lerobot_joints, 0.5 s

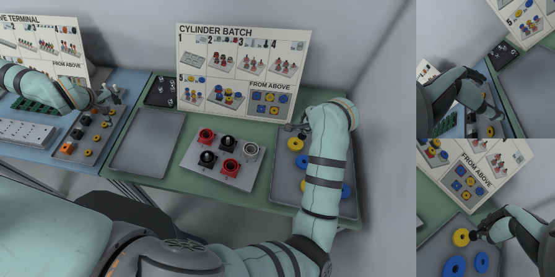R joints 23 40 11 101 71 -103 34, 515 -401 104, 1 0 -100, 100 6 1, 3, tips 12 32 104, 21 47 106, 5 48 105. L joints 79 66 -81 138 80 -109 145, 403 180 131, 0 -1 -100, -96 -27 0, 76, tips 13 6 104, 17 -83 105, 3 -83 105. Torso joints 283. Base. Camera 74 -296 661, 50 24 -83, 32 -94 -8
{"right_j1.pos": 23.5, "right_j2.pos": 39.6, "right_j3.pos": 10.7, "right_j4.pos": 101.1, "right_j5.pos": 71.4, "right_j6.pos": -103.1, "right_j7.pos": 34.3, "right_grip.pos": 4, "right_thumb_x.pos": 12.4, "right_thumb_y.pos": 31.7, "right_thumb_z.pos": 104.3, "right_index_x.pos": 21.1, "right_index_y.pos": 46.9, "right_index_z.pos": 105.9, "right_middle_x.pos": 4.9, "right_middle_y.pos": 47.6, "right_middle_z.pos": 105.0, "left_j1.pos": 78.9, "left_j2.pos": 66.1, "left_j3.pos": -81.4, "left_j4.pos": 138.5, "left_j5.pos": 80.0, "left_j6.pos": -108.8, "left_j7.pos": 144.5, "left_grip.pos": 94, "left_thumb_x.pos": 12.7, "left_thumb_y.pos": 5.5, "left_thumb_z.pos": 104.2, "left_index_x.pos": 17.4, "left_index_y.pos": -83.2, "left_index_z.pos": 105.3, "left_middle_x.pos": 3.4, "left_middle_y.pos": -83.1, "left_middle_z.pos": 104.9, "t1.pos": 282.7, "forward.pos": 0.0, "left.pos": 0.0, "turn_left.pos": 0.0}

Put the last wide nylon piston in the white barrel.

{"right_j1.pos": 19.3, "right_j2.pos": 34.9, "right_j3.pos": 1.9, "right_j4.pos": 121.4, "right_j5.pos": 70.9, "right_j6.pos": -114.9, "right_j7.pos": 54.8, "right_grip.pos": 0, "right_thumb_x.pos": 14.1, "right_thumb_y.pos": 42.3, "right_thumb_z.pos": 100.9, "right_index_x.pos": 19.3, "right_index_y.pos": 40.6, "right_index_z.pos": 103.8, "right_middle_x.pos": 4.7, "right_middle_y.pos": 42.8, "right_middle_z.pos": 102.9, "left_j1.pos": 78.8, "left_j2.pos": 66.1, "left_j3.pos": -81.4, "left_j4.pos": 138.4, "left_j5.pos": 79.9, "left_j6.pos": -108.8, "left_j7.pos": 144.5, "left_grip.pos": 94, "left_thumb_x.pos": 12.8, "left_thumb_y.pos": 5.4, "left_thumb_z.pos": 104.2, "left_index_x.pos": 17.3, "left_index_y.pos": -83.1, "left_index_z.pos": 105.4, "left_middle_x.pos": 3.4, "left_middle_y.pos": -82.6, "left_middle_z.pos": 104.9, "t1.pos": 283.2, "forward.pos": 0.1, "left.pos": 0.0, "turn_left.pos": 0.0}
